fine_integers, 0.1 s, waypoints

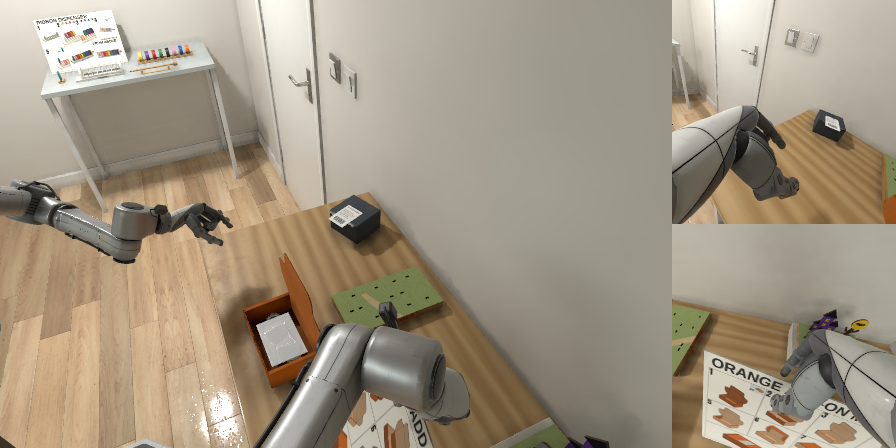R 722 -365 260, -20 33 -92, 89 -33 -31, 18, tips 15 27 134, 17 75 135, 7 47 80, -11 43 72. L 559 300 151, 63 -44 -65, -57 -82 0, 31, tips 13 -18 134, 16 -83 135, 7 -48 80, -11 -43 71. Base. Camera 497 -608 908, 30 69 -66, 90 -43 -4
72155,-36504,26006,-22814,-15319,-306,1770,1469,2687,13386,1673,7455,13528,688,4697,7977,-1098,4333,7167,55870,29984,15053,25184,-7953,11701,3123,1322,-1795,13401,1591,-8326,13550,711,-4751,8013,-1053,-4310,7137,0,0,0

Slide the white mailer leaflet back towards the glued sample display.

72155,-36507,26003,-22857,-15316,-370,1052,1579,3047,13388,1605,6745,13535,678,4632,8049,-1098,4407,7116,55874,29978,15051,25181,-7950,11700,3188,1305,-1787,13400,1588,-8324,13548,709,-4750,8003,-1051,-4311,7127,-71,-52,2
